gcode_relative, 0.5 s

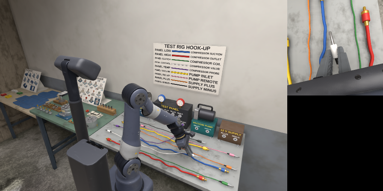R 355 -243 896, 8 -49 -87, -99 -15 0, 13. Base. Camera -466 -441 1643, 77 49 -41, 52 -85 -3

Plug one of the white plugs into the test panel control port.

G91 G1 X48.0 Y61.1 Z37.0 A-0.1 B0.0 C19.9 S0.1
